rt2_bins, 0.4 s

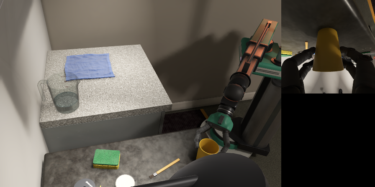R 295 919 870, 20 76 -62, -97 25 0, 55, tips 18 -36 147, 18 35 146, -18 37 146, -18 -38 146. Camera 416 1502 1559, 20 -75 -63, -95 -30 6

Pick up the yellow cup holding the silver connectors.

0 128 128 155 129 128 128 174 128 128 128 128 128 128 128 128 128 128 128 128
